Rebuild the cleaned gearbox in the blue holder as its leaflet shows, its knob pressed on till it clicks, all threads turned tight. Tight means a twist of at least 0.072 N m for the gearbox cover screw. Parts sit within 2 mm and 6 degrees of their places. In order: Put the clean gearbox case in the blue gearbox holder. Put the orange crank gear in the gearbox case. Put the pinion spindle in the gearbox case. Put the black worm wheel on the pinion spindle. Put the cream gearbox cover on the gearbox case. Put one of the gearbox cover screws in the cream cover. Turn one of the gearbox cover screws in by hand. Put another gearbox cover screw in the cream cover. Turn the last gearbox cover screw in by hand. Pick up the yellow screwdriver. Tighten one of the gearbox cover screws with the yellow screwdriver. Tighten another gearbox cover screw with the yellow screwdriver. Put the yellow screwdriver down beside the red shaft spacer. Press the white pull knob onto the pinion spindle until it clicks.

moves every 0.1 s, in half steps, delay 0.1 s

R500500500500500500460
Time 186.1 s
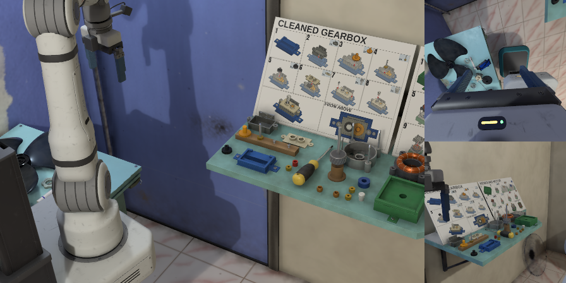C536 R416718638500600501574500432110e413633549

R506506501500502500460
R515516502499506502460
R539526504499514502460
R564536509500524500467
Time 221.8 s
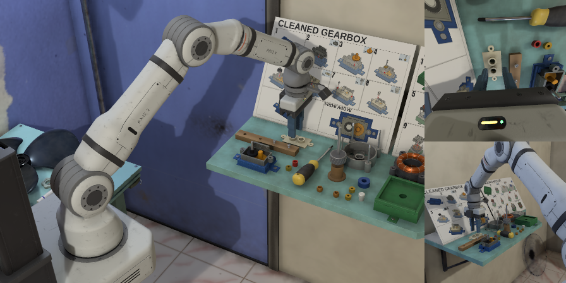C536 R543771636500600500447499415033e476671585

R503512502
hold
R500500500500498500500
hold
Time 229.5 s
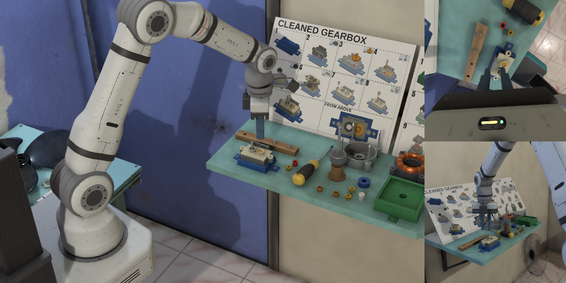C536 R517758618500600500502500400022e455648570

R524508527500402500500
R523512529500400500500
R523516529500400500500
R523520529503404499500
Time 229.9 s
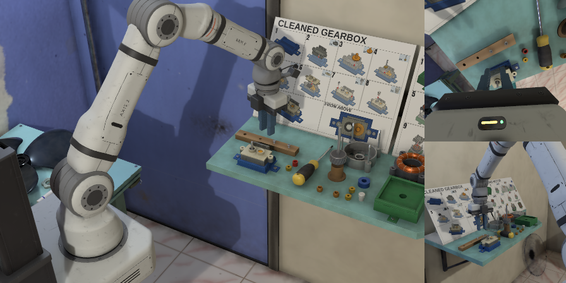C536 R522760624500600500567500426022e460652574

R523526529503408499500
R518532524500420500500
R515534518500434500500
R507532511500460500500
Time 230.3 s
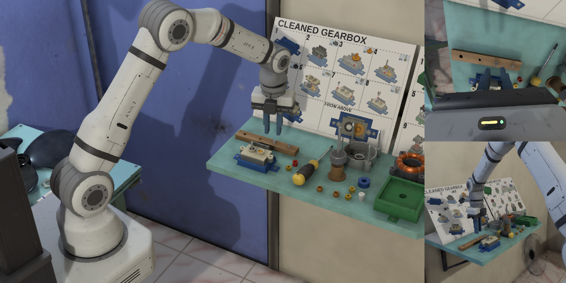C536 R526766629499600499597500478022e465658579

R504524505501482498500
R500514500
hold
hold
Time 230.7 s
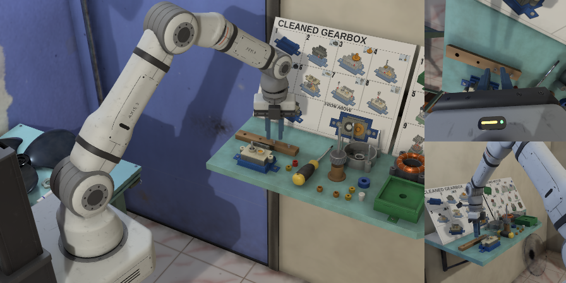C536 R527770630500600500600500491022e467661581

hold
R500500500
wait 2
R500506500
R500512500
R498514499
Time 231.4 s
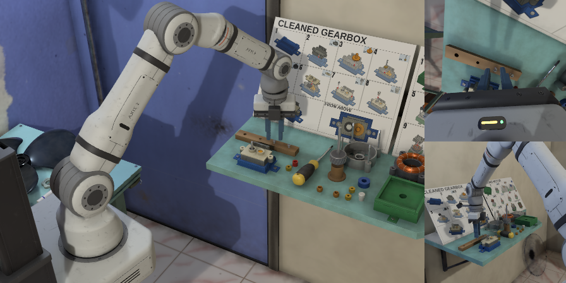C536 R527771630500600500600500491022e467661581

R498512499
hold
hold
R500500500500500500478
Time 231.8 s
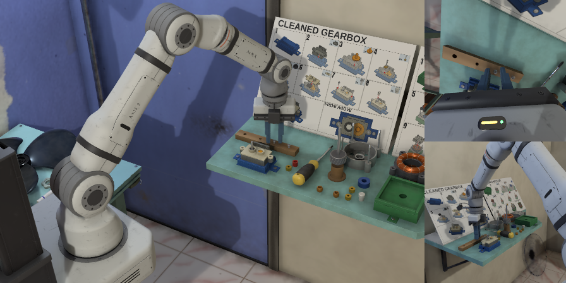C536 R527773630500600500600500491022e468662582

hold
hold
hold
hold
hold
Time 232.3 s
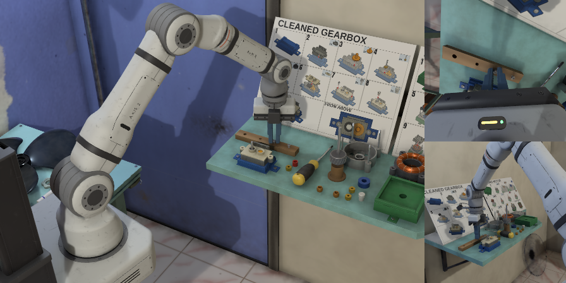C536 R527773630500600500600500491008e468662582

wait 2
R500486500
R498474499500496500500
R490458494500472500500
R479454488500444500500
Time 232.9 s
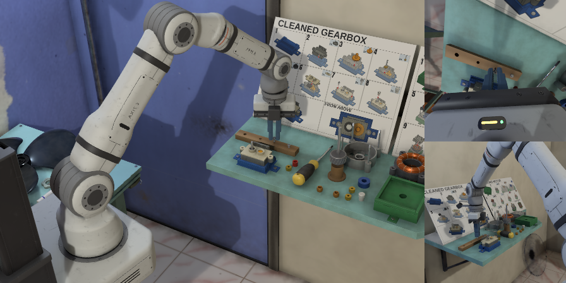C536 R526770630500600500600500493008e467661581

R470456485502422501500
R466466483502410501500
R464476482500404500500
R464480482500402500500
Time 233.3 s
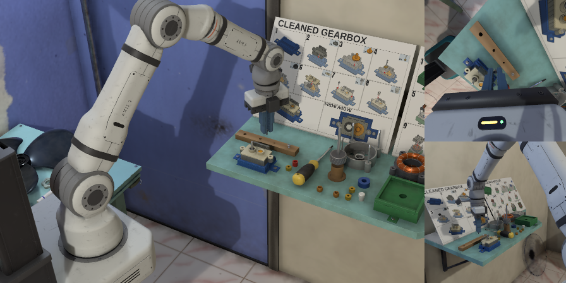C536 R520762627500600501588500548008e461654577

R464484482500402500500
R464488482500402500500
R463492481500402500500
R463496481500404500500
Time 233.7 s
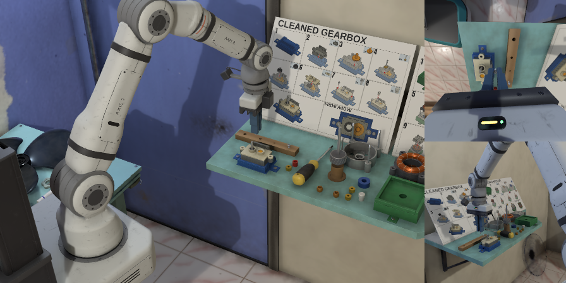C536 R513759623500600500535500594008e455649573

R466502483500408500500
R468508484499414502500
R473516487499428502500
R481522489500446500500
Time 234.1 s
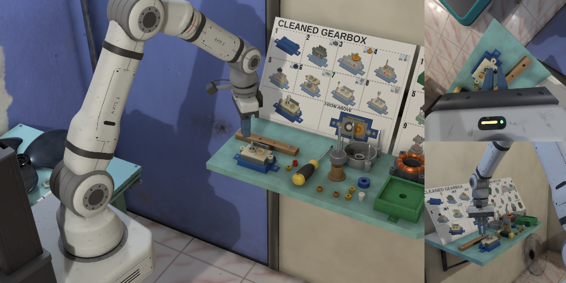C536 R505760619500600499467501595008e450646571

R490526494502468501500
R495522497
R500514500500498500500
hold
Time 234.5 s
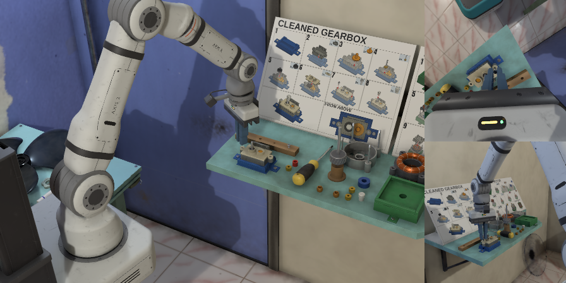C536 R504765618499600500454500589008e451646571

hold
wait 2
R501500498
R501502498
R501506498
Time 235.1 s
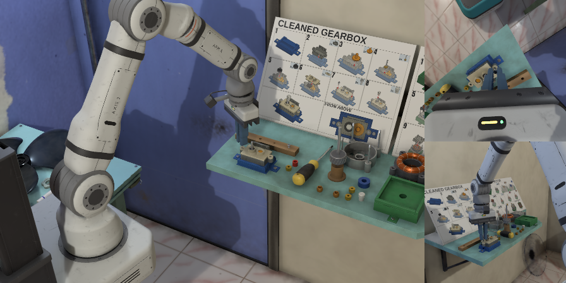C536 R504765618500600500454500589008e451647571

R500508500
R500510500
R500510500
R500510500
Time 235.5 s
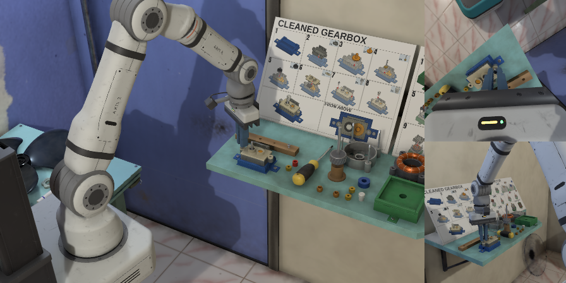C536 R504767618500600500454500589008e452647572

R500508500
R498506499
R500506500
hold
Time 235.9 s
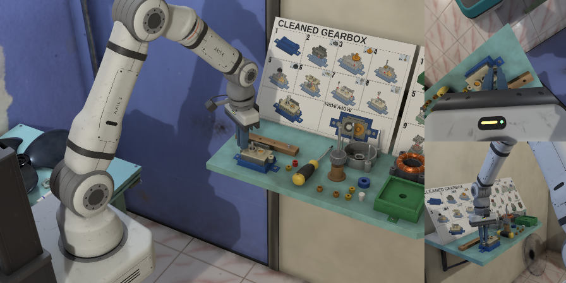C536 R504768618500600500454500589008e453648573

R500500500
hold
hold
hold
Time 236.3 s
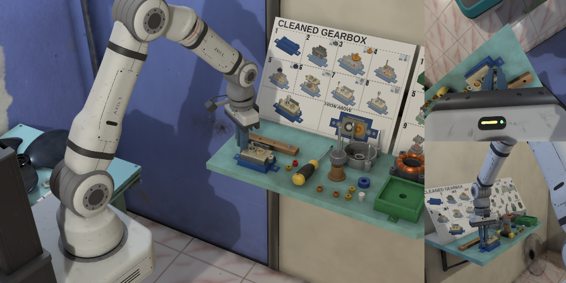C536 R504769618500600500454500589008e453648573

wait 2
R500500500500546500500
R500500500500592500500
R500500500500614500500
R500500500498614499500
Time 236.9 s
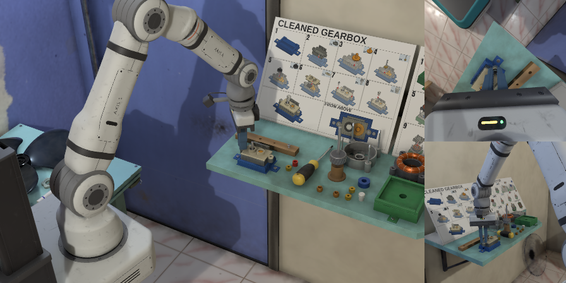C536 R504769618500600500494500600008e453648573

R500500500498616499500
R500500500498616499500
R500500500500616500500
R500500500500616500500
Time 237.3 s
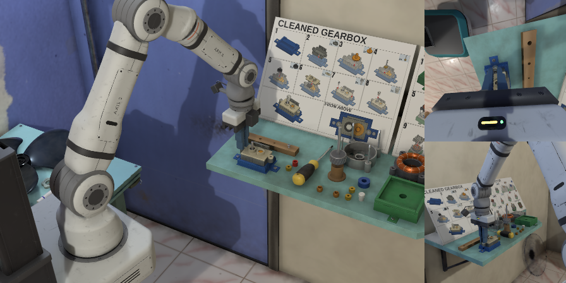C536 R504769618500600500576500565008e453648573

R500500500498616499500
R500500500497616501500
R500500500499616502500
R500500500500616500500
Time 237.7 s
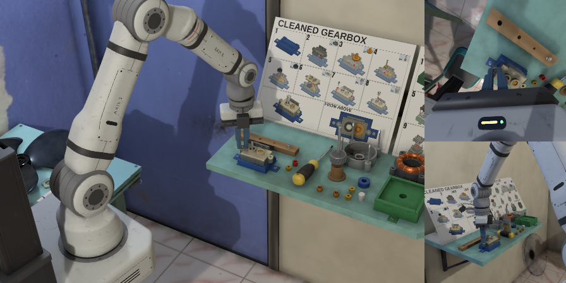C536 R504769618500600500600500498008e453648573

R498500499500616500500
R498500499500616500500
R501500498498616499500
R500500500498616499500
